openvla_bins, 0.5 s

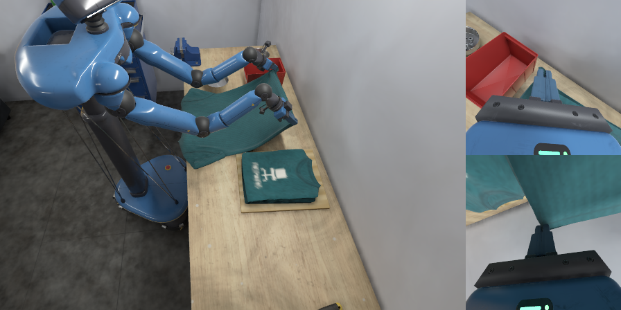R 287 -158 1227, 70 49 51, 13 -80 58, 3. L 233 -495 1468, 66 2 75, 56 65 -51, 3. Base. Camera 1991, 3 -58 -81

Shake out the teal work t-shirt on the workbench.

128 128 128 128 128 128 15 128 128 128 128 128 128 3 148 128 128
